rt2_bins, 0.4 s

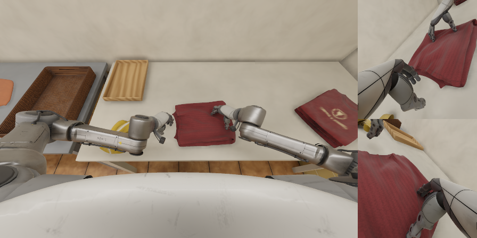R 480 -236 22, 2 1 -100, 86 50 2, 102, tips 9 -8 134, 25 111 135, 7 110 135, -11 104 131. L 413 68 59, 2 -1 -100, -87 50 -2, 48, tips 13 -19 134, 25 -82 135, 6 -82 135, -11 -83 131. Base. Head 0 60. Camera 120 0 675, 49 0 -87, 0 -100 0

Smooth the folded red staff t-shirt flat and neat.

0 128 128 128 128 128 128 13 128 128 128 128 128 128 128 128 128 128 128 128 145 135 144 128 128 128 139 128 128 128 128 128 128 128 128 128 128 128 128 128 128 128 128 128
